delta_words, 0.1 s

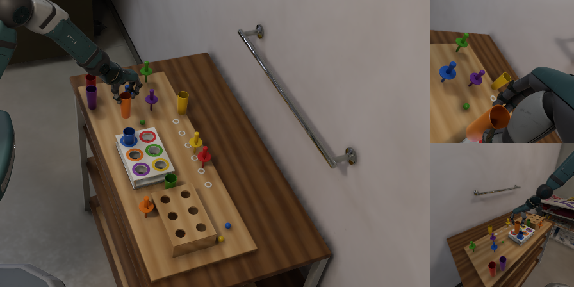R -147 1290 1402, 0 100 1, 70 -1 71, 30, tips 15 23 125, 24 68 125, 6 69 125. Base. Camera 2302, 8 72 69, 99 -10 0

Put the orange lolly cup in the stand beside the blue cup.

R right 21 up 5 near 50 cw 6 close 15t501510498i499494499m500496499
